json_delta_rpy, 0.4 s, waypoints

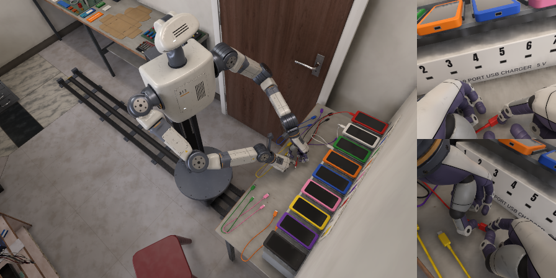R 487 259 800, -16 27 -95, 85 53 0, 0, tips 33 78 94, 29 110 121, 5 40 64, -10 38 58, -22 37 55. L 524 325 808, 16 -39 -91, -92 -38 1, 15, tips 17 -26 106, 17 -68 108, 6 -44 74, -10 -40 66, -22 -39 60. Base. Camera 863 -348 2104, -49 25 -84, 59 80 -10

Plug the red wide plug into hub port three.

{"right": {"position": {"x": 6.5, "y": 2.8, "z": 0.2}, "rotation": {"roll": 0.0, "pitch": 0.1, "yaw": 0.0}, "thumb": {"thumb_x": 0.0, "thumb_y": -0.3, "thumb_z": 0.2}, "index": {"index_x": 0.2, "index_y": 1.0, "index_z": 0.0}, "middle": {"middle_x": 0.0, "middle_y": -0.2, "middle_z": 0.0}, "ring": {"ring_x": -0.1, "ring_y": 0.1, "ring_z": -0.1}, "little": {"little_x": 0.3, "little_y": 0.0, "little_z": 0.6}}, "left": {"position": {"x": 12.9, "y": 13.7, "z": 6.7}, "rotation": {"roll": 2.7, "pitch": 0.9, "yaw": 7.3}, "thumb": {"thumb_x": -0.1, "thumb_y": 0.1, "thumb_z": 0.0}, "index": {"index_x": -0.8, "index_y": -0.4, "index_z": -0.7}, "middle": {"middle_x": 0.0, "middle_y": -0.1, "middle_z": -0.6}, "ring": {"ring_x": 0.0, "ring_y": -0.1, "ring_z": -0.5}, "little": {"little_x": 0.2, "little_y": 0.0, "little_z": 0.1}}, "base": {"forward": 0.2, "left": 0.0, "turn_left": -0.1}}
